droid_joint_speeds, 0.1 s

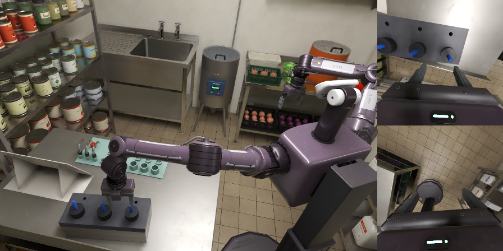R joints -35 144 46 99 -79 40 139, 484 -241 354, 0 0 -100, 0 -100 0, 110. L joints 22 124 -58 74 -68 39 40, 182 734 259, 0 0 -100, -32 -95 0, 69. Torso joints 750. Base. Camera -412 714 1109, 72 -29 -63, -33 -94 6

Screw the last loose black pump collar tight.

[0.00, 0.00, 0.00, -0.01, 0.00, 0.00, 0.00, 0.00, 0.44, -0.03, -0.37, 0.52, 0.25, -0.38, 0.36, 0.37, 0.000, 0.000, 0.000, 0.00]
